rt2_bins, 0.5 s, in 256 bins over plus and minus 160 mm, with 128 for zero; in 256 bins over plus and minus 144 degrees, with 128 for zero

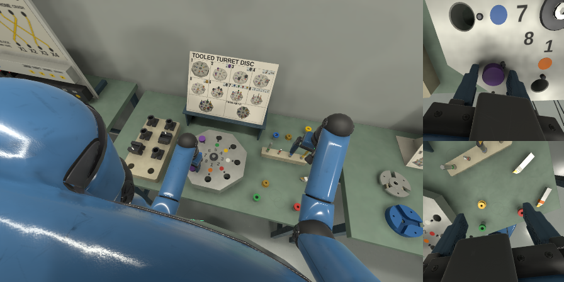R 574 -129 1076, 10 2 -99, 0 -100 -2, 94. L 376 291 904, 0 0 -100, 1 -100 0, 48. Base. Head 28 58. Camera 91 33 1742, 46 25 -85, 48 -88 0

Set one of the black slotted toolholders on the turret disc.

0 128 128 128 128 128 128 0 154 199 158 128 128 102 77 128 128 128 128 128
